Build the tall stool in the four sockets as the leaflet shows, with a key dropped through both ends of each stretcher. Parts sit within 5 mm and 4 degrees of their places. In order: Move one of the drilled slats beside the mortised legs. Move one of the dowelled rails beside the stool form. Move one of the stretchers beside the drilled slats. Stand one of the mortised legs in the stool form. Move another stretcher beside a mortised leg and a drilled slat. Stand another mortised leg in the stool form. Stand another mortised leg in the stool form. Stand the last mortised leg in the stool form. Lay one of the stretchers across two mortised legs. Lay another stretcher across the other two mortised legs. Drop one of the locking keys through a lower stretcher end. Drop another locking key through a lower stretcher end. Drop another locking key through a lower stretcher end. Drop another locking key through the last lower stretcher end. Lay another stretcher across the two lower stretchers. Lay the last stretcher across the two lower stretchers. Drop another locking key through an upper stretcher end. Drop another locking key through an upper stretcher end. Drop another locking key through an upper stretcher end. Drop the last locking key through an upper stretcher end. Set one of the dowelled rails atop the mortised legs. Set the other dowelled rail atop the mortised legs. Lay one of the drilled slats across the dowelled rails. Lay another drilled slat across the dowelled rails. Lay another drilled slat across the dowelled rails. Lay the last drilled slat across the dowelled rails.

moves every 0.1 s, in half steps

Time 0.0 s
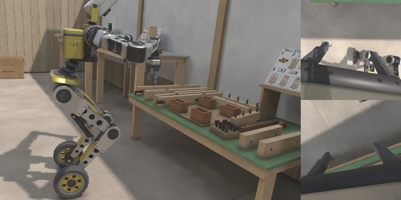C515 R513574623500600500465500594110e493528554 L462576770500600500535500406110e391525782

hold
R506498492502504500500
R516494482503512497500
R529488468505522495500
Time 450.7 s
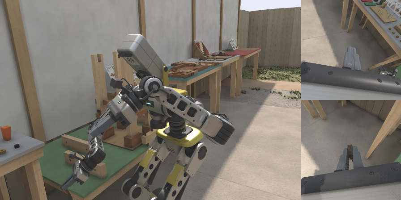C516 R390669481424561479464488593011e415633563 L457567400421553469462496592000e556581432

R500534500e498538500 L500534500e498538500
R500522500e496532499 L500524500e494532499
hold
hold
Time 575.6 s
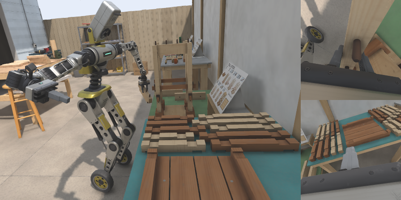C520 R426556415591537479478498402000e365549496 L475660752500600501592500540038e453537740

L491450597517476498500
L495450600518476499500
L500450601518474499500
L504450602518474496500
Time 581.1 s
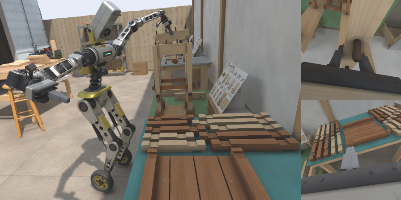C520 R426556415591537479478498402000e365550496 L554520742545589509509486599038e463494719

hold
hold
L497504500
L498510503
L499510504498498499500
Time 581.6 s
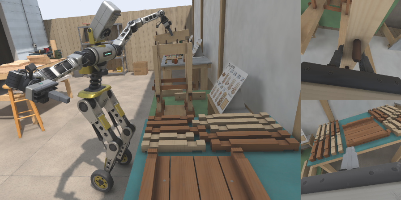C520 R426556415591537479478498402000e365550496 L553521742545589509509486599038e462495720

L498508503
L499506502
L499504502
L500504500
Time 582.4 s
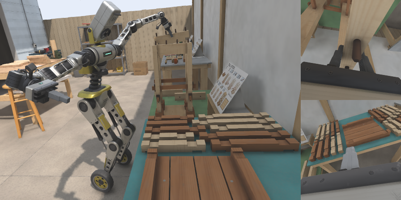C520 R426556415591537479478498402000e365550496 L553524742545589508509486599038e461496721

L498498493
L499496492
L499496492
L498498493
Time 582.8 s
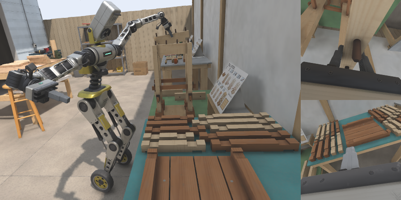C520 R426556415591537479478498402000e365550496 L553524741545589509508486599038e460495722

L498502499497500500500
L499506502492500501500
L499508504488500503500
L499510507488500503500
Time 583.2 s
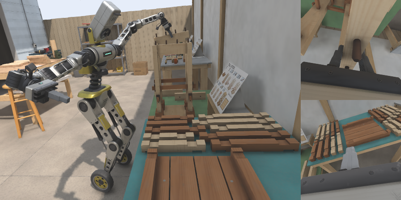C520 R426556415591537479478498402000e365550496 L553526742544590503509493599038e461497722

L499506507489500501500
L499498504493500499500
hold
hold
hold
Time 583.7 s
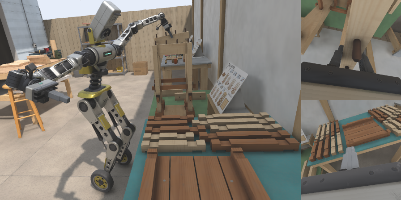C520 R426556415591537479478498402000e365550496 L553527743544590499509497600038e463499722

L500504497499500502500
L501512498496500505500
L503518500498500506500
L502518501498500506500
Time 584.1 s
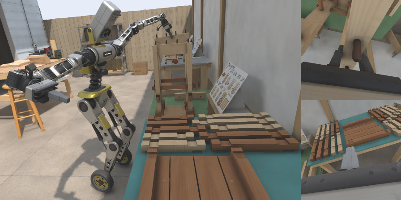C520 R426556415591537479478498402000e365550496 L554529743542591498509498600038e465499722

L500518500498500506500
L502516501
L501512498499500504500
L501508498
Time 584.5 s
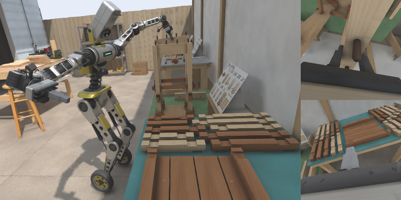C520 R426556415591537479478498402000e365550496 L554533743539592497509499600038e467501721

L501508498499500502500
L498508499
L496506499
hold
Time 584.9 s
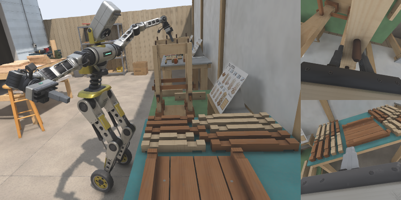C520 R426556415591537479478498402000e365550496 L554536743537593496509500600038e467502722

L493498499
L491498498
L490498500
L493496499500500503500
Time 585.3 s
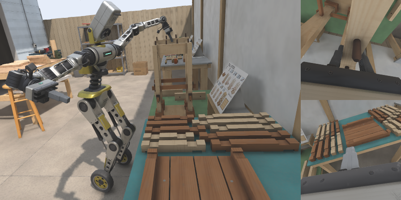C520 R426556415591537479478498402000e365550496 L553536743538593497509500600038e465502723

L496498499
L498500499500498503500
L498504499499498504500
L501504498499500504500
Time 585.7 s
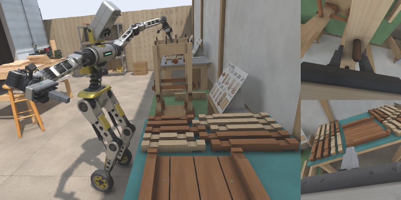C520 R426556415591537479478498402000e365550496 L553537743536593497509500600038e467502722

L504504498
L504502498
L501500498
L498498499500500500500
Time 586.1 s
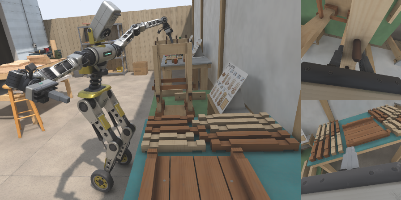C520 R426556415591537479478498402000e365550496 L553539743534594497509500600038e468502721

L498496499
hold
hold
L498508499
L500518497
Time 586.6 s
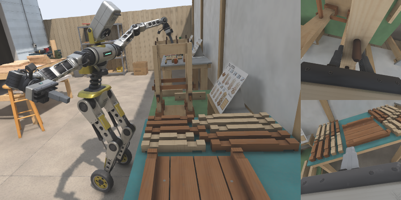C520 R426556415591537479478498402000e365549496 L554540743534594497509500600038e468503722

L498520499
L500514500
L500508500
L498504499
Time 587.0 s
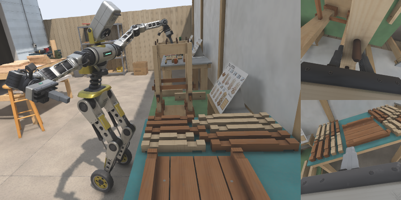C520 R426556415591537479478498402000e365550496 L554543743534594497509500600038e467504723

hold
hold
hold
L500502500500500500514
hold
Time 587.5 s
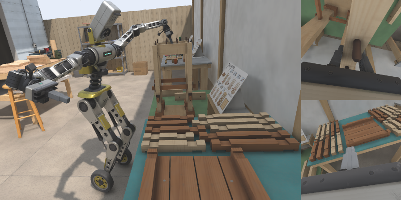C520 R426556415591537479478498402000e365549496 L553543743534594497509500600050e467504723

hold
hold
L497494500
L494484501
L490472500
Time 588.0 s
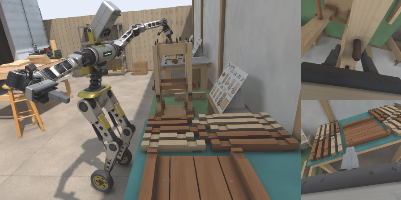C520 R426556415591537479478498402000e365550496 L553542743534594497509500600052e467503723

L487464500
L486460502
L486462502
L489472501
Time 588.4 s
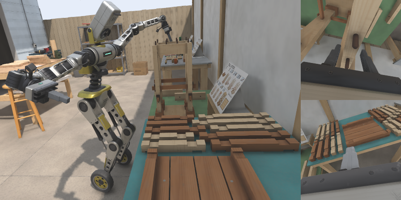C520 R426556415591537479478498402000e365550496 L550534743534594497509500600052e465500722

L494484501
L499496502
hold
hold
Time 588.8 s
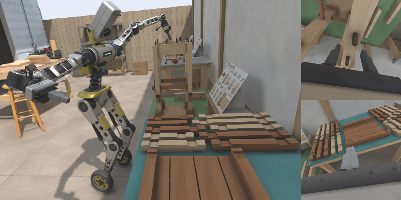C520 R426556415591537479478498402000e365550496 L549532744534594497509500600052e465500722

hold
hold
hold
L502502501
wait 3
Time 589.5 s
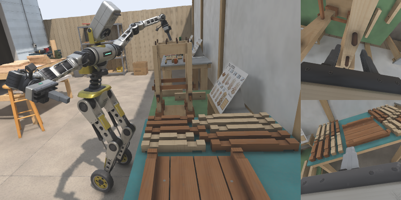C520 R426556415591537479478498402000e365550496 L550532744534594497509500600052e466500722

L472484506501500498500
L445468515504502498500e439494536
L430458519505504496500e432498538
L432462518504504498500
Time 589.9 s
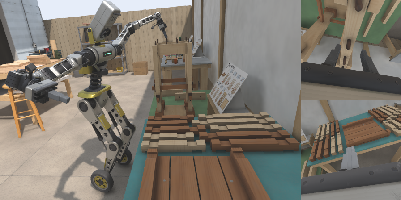C520 R426556415591537479478498402000e365549496 L540527746536593499511497599052e455499727

L435464518504502498500
L435462518504502498500
L432460518504502498500
L432462518506504499500
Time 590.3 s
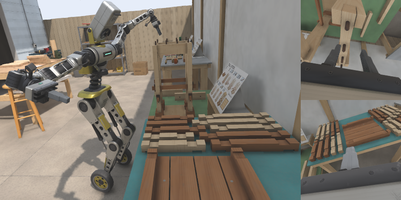C520 R426556415591537479478498402000e365550496 L524518751538593501512494599052e443499732

L434462517506504499500
L434462520505504496500
L434462520505502496500
L434464520505502496500
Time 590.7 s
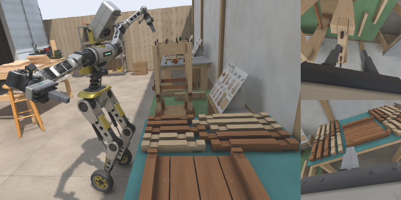C520 R426556415591537479478498402000e365550496 L510509755540591504515489598052e432499734

L438470531503500490500
L442478546502498481500
L444484553500498477500
L444484553501496476500
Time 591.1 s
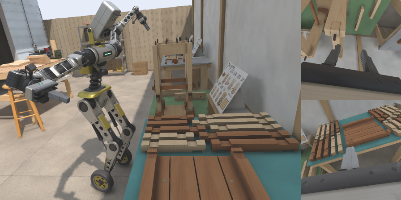C520 R426556415591537479478498402000e365550496 L497505764553585506512486598052e420504736

L445484551501496476500
L444482553501496476500
L444482553501496476500
L442482551501496476500
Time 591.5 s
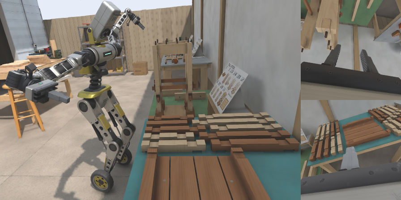C520 R426556415591537479478499402000e365550496 L485501775568573508506483598052e411512738

L442482551501496476500
L444482553502496474500
L444482553502496474500
L447484542500498477500
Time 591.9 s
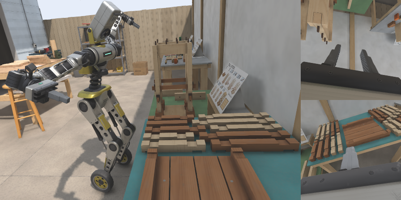C520 R426556415591537479478498402000e365550496 L472497787580559511500482598052e404517738

L473496489489506481500
L504510432477512487500
L521518405472518491500
L523520402472522491500
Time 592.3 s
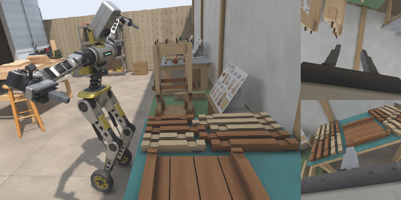C520 R426556415591537479478499402000e365550496 L473499773586551494509497600052e401526739

L525524403472524491500
L529530404473526492500
L535534406476528494500
L538538408478530496500
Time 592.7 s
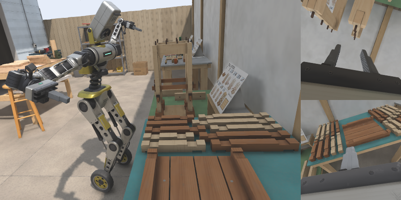C520 R426556415591537479478498402000e365550496 L480506753585542469527514595052e402540740

L542540411481532498500
L542542411484534501500
L543542409488536503500
L541540408492536504500
